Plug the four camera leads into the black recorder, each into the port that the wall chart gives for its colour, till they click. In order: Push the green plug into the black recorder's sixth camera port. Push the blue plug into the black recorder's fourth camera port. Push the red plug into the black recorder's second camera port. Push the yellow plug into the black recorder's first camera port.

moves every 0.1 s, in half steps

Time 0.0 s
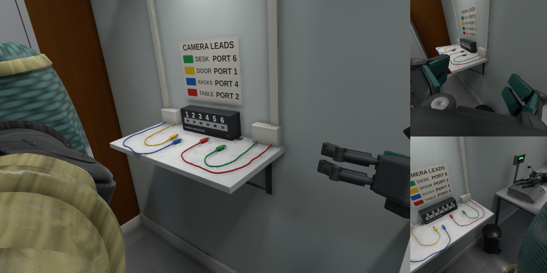C521 R559562356480520596595530513112e518513200

R498500501
hold
Re496516493
Re495526489
Re496528491
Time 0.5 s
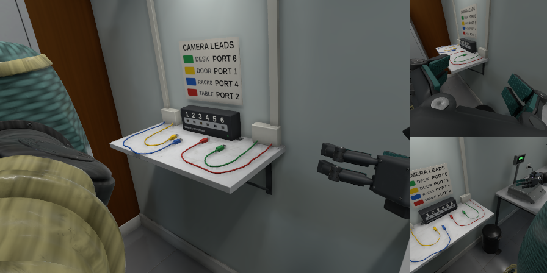C521 R559563356480520596595530513112e518516199

Re496526491
Re499528494
Re500528496
Re496526493
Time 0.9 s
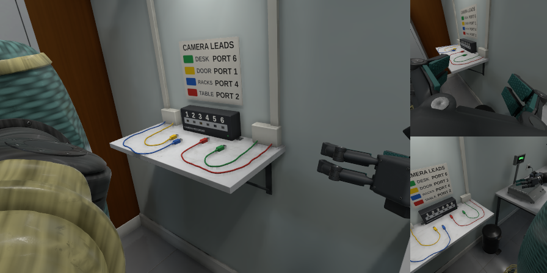C521 R559562356480520596595530513112e517522197

R500500500e495526494
Re495526494
Re498526496
Re497524495
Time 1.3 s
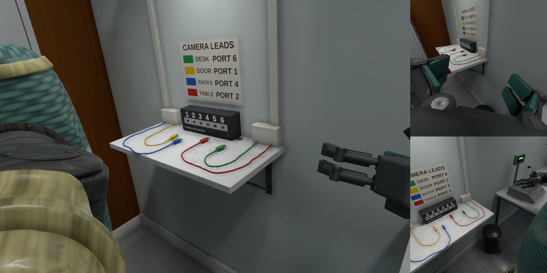C521 R559562356480520596595530513112e516528196

Re499524498
Re499524498
Re499522498
Re496528495
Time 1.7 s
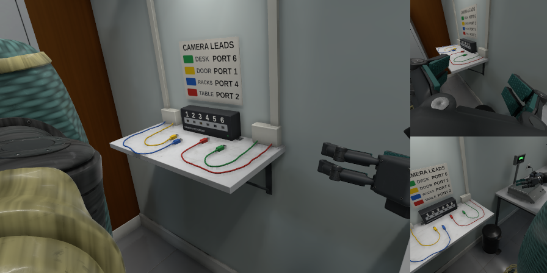C521 R559562356480519596595530514112e516532195

Re496528495
hold
Re498522496
hold
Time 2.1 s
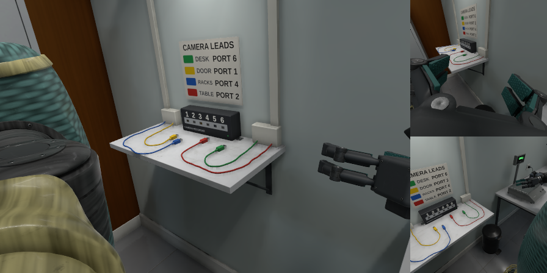C521 R559563356480520596595530513112e515538195

hold
hold
hold
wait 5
Re489618501
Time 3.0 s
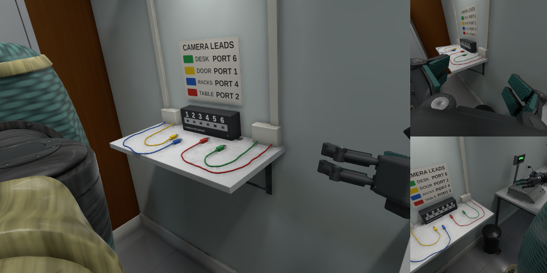C521 R559563356480520596595530513112e515539195

R500498500e488632503
Re488630503
Re492612506
Re496596511
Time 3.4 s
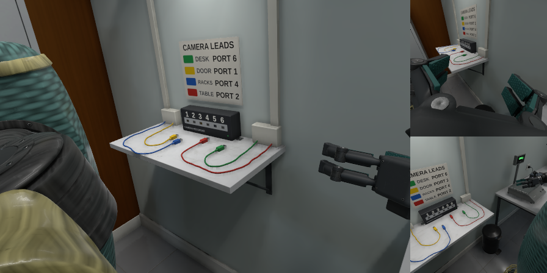C521 R559562356480519596595530513112e513553195

Re499572512
Re497556508
Re496540506
Re496536506
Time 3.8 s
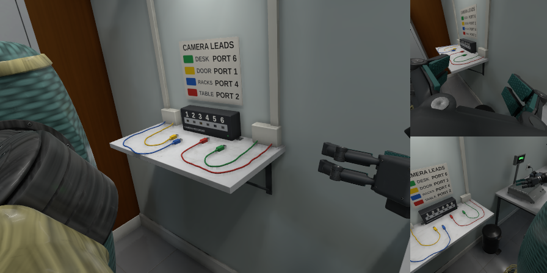C521 R559562356480519596594530514112e513565197

R497500499499500498500e495538507
Re497534508
R500498500e498536510
Re495542509
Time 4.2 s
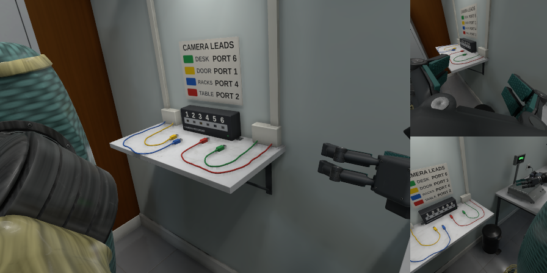C521 R559562356480520596595529514112e512573198

Re497540513
Re497540513
Re498542514
Re496544515
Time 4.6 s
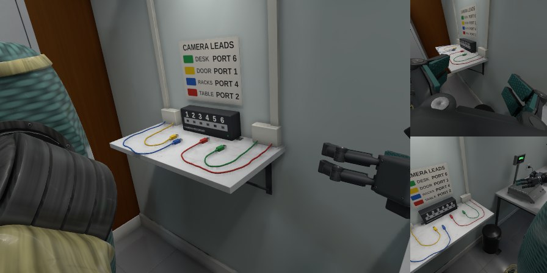C521 R559562356480520596595529514112e511582201

Re497544517
Re496546520
Re496548520
R500500500e495548522
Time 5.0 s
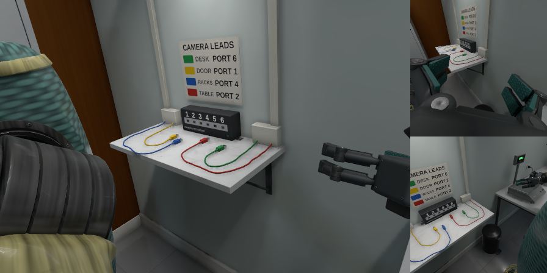C521 R559562356480520596595529514112e511592205

Re496550524
Re497548526
R497498508e503532521
R493496521498502501500e515504513
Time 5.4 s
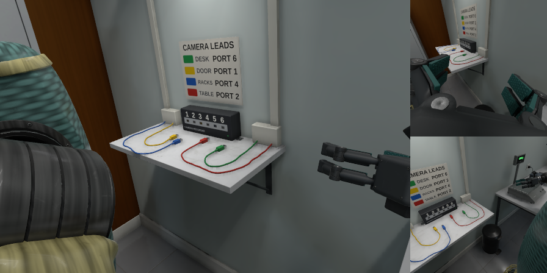C521 R559562357480520596595529514112e511601210

R487494546e534476506
R482492571e555452508
R479490588499502498500e574428510
R474490597497504499500e587404513
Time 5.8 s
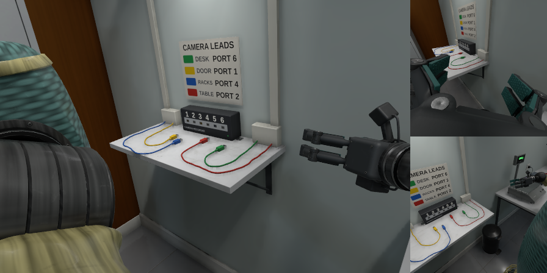C521 R555561373481521596595529512112e522591212

R474488593497506499500e586392516
R477490580e577390520
R479494570499504498500
R482496558e560384522
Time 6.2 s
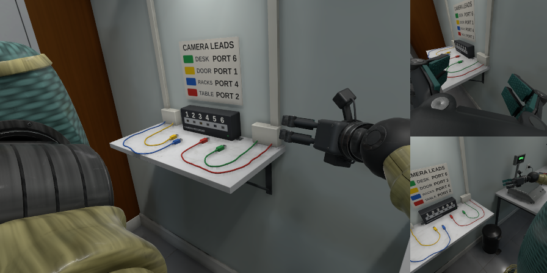C521 R550559390484522596595529509112e539567216

R486496545500504500500e544406521
R488496535
R490494529
R490496529499502498500e530358530
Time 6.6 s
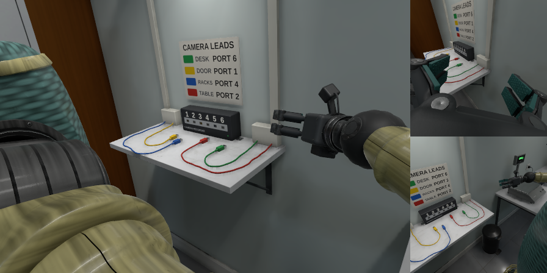C521 R548558397486522596595529507112e548544221

R491498531e527370538
R488500535497502499500e528396549
R485498547497504499500
R478500560497506499500
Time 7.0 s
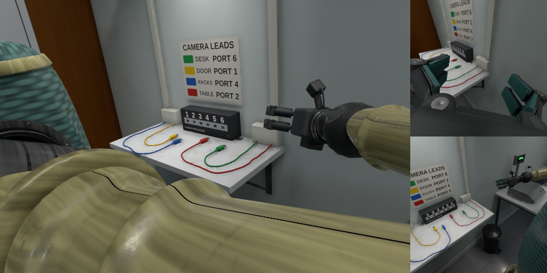C521 R545558405488524596596528504112e554519231

R472500570497508499460e540394599
R467498574496510497460e536400609
R466500577496510497460e533408622
R463502583495512498460e530414634
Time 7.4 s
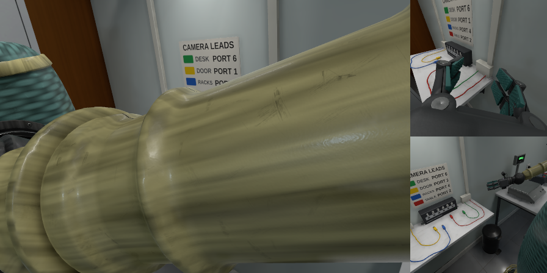C521 R539558422496527596596527497062e562497255

R458506587494516496482e528426642
R455508589491518495500e521438652
R450510589491520495500e516450659
R447512586489524496500e510464662
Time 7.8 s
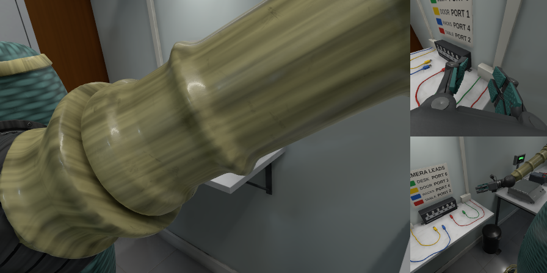C521 R529560441509533594595524482055e567483287

R440514583488528495500e505480669
R439516575488530493500e499494670
R437518562486532494500e492506666
R436520547486532494500e476498661
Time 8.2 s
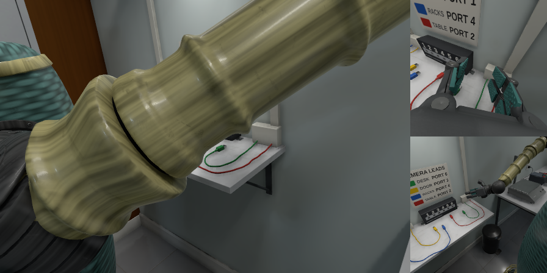C521 R516565456531542585590517459055e567481323

R434520534486532494500e453478659
R435518525486530494500e435464650
R434518519486532494500
R441516511488530493500
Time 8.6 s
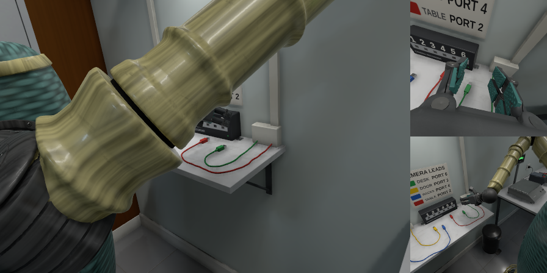C521 R502569461551549571578507438055e555475356

R448514508488526495500
R460510504491520495500
R472508502494514496500
R481506503496508500500
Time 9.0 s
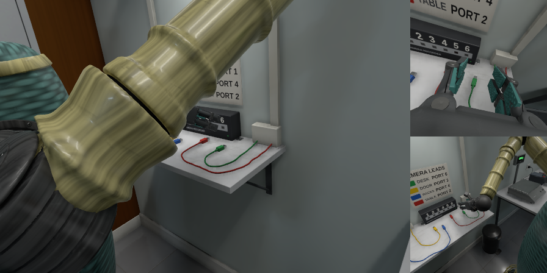C521 R494571461562551560570501428055e543473373

R489502501497506499500
R496502500
hold
R500502500
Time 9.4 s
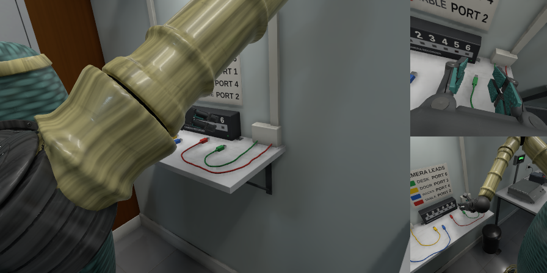C521 R493572462563551559568500427055e541473376

hold
hold
hold
R504510503502500499475
R512524505503502496500
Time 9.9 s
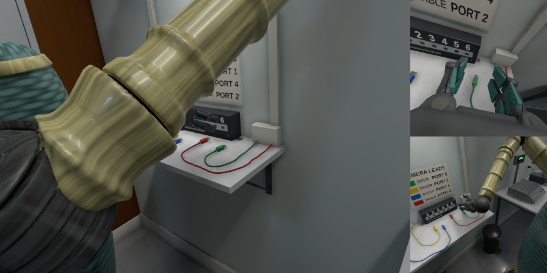C521 R494572462563551559568500427054e541474377

R520546510506504495500
R525562515509504491500
R525570515507504492500
R520566513505502493500
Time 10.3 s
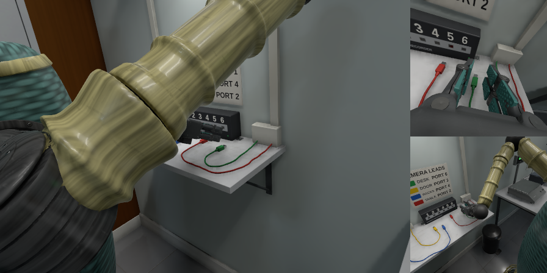C521 R499584464567544559566500425030e541483384

R512552507
R506538504e498524519
R503522501e496512511
R500514500
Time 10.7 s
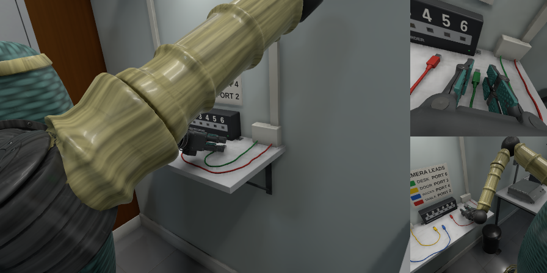C521 R501593465568542560566500425030e541489389

hold
hold
R498502501501500502490
R500502500501500502490
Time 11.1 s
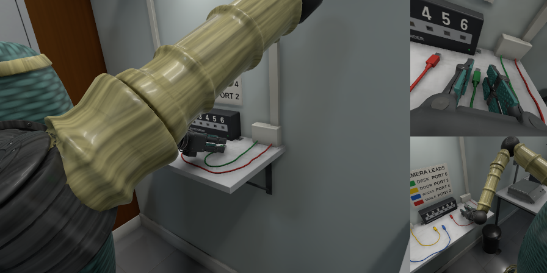C521 R501594465568542560566500425030e541489389

R498502501500500500470
hold
hold
hold
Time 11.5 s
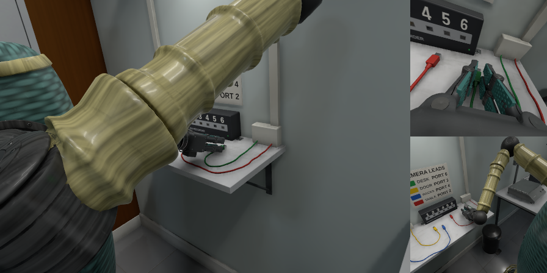C521 R501594465568542560566500425015e540489389

hold
hold
R500492500
R499480503501498502500
R497462508500494500500
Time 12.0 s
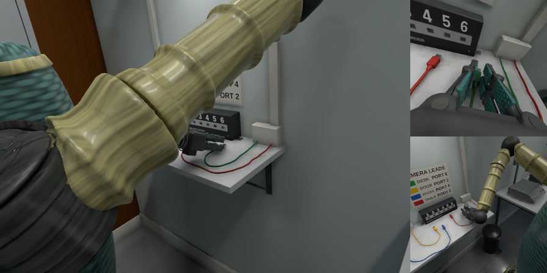C521 R501592466568542560566500425015e541488388

R493454517500492500500
R488460535500492500500
R485472547500490500500
R489484550500490500500e486488507
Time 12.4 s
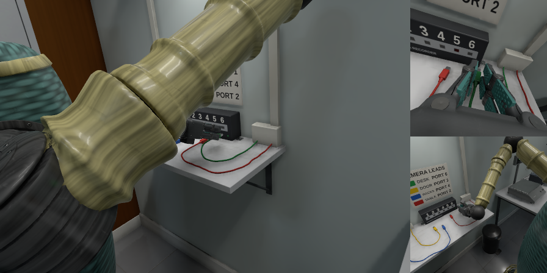C521 R498584472564542564571500429015e540483386

R492488548500492500500
R501494538
R506498526
R510500515500498500500
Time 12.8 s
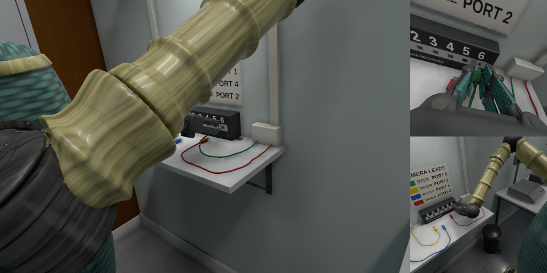C521 R498583481562542566573500432015e538482387

R509500509
R505500506
R502500504
hold
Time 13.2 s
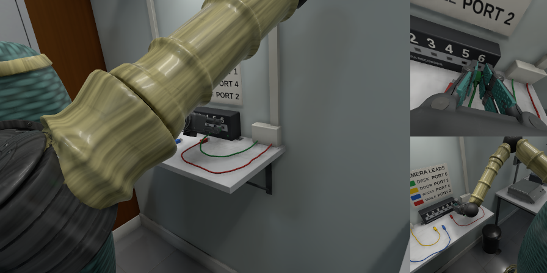C521 R500583482561543567574500432015e539483387

hold
R501498502
R503500505
R506500508
R510500511
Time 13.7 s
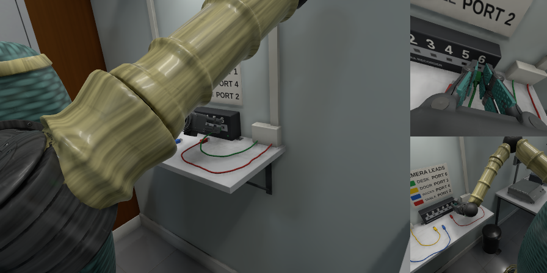C521 R500583483561542566574500432015e539483387

R513500514
R515500517
R519500520
R520500523
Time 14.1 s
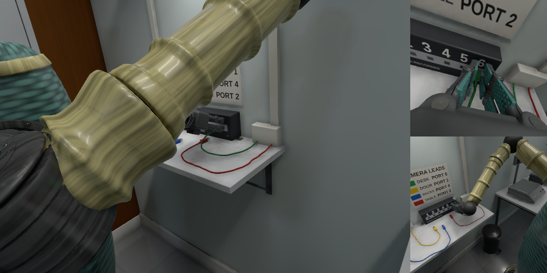C521 R502583485561544566574500432015e540483386

R522500523
R520500522
R512500512
R504498505
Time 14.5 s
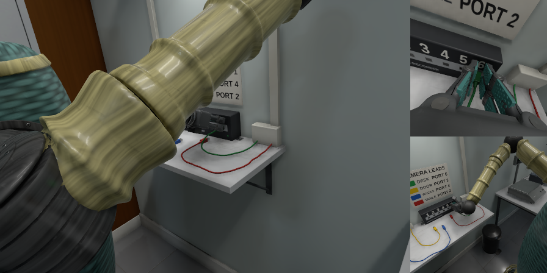C521 R503583486561545566574500432015e540484386

R499498498
R495498494
R494498492
hold
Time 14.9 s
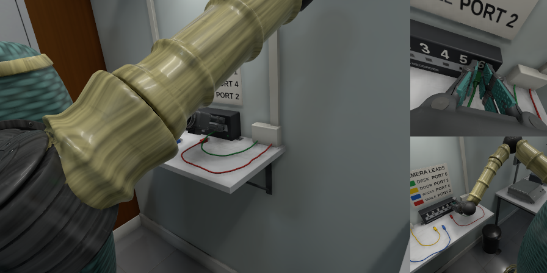C521 R503583486561542567574500432015e540484387

hold
R495498494500502500513
hold
hold
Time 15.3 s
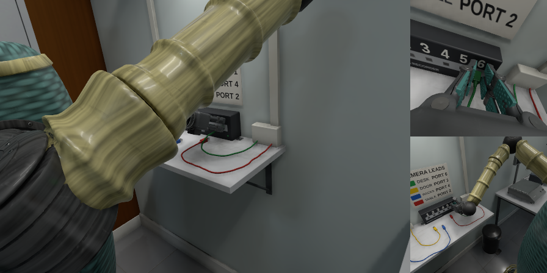C521 R503583486562542567573500432028e540484387

hold
R500500500
hold
hold
hold
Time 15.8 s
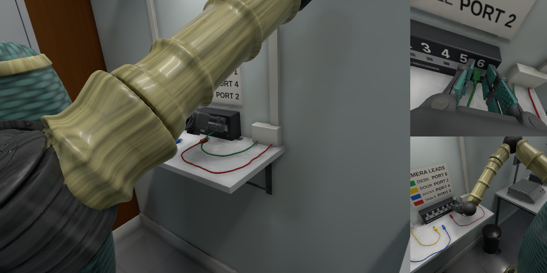C521 R503583485562542566573500432028e539484387

R493490495
R485480487498500501500e492478493
R472472483
R455470482497502504512
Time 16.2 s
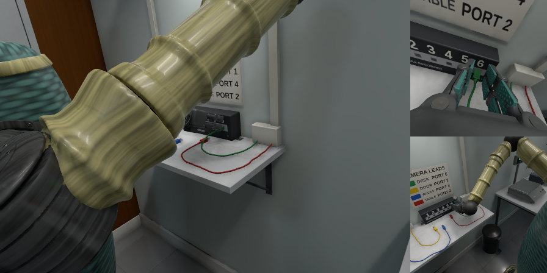C521 R499579483562543566573500432028e538480386

R437480493495504504500
R422492505
R408500512496502502500
R402502514497502504500
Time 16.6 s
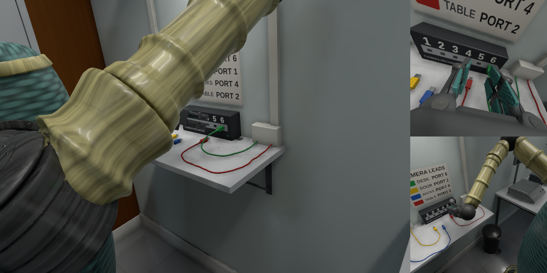C521 R483576483562546564572500430040e530479394

R402502514497502504500e435508559
R404504514495502504500e434510557
R417502512e445512547
R431502509497502504500e453508536
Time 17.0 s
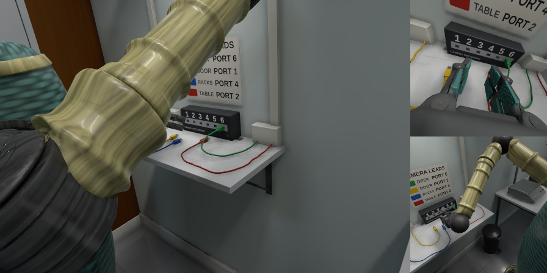C521 R463577486562549561571500429040e517482405

R453500508e466506526
R467500505
R481502503
R489500501
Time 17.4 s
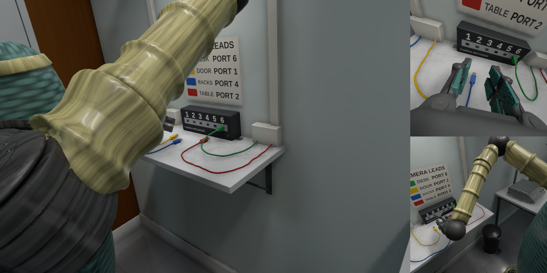C521 R456577487562550561570500429040e511483410

hold
hold
hold
R505512506503500496490
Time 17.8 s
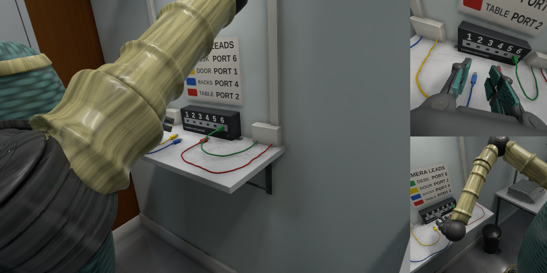C521 R455577487561550561570500429040e511483410

R511528513505500493500
R518550518509500491500
R520562519509500491500
R516560514506500495500
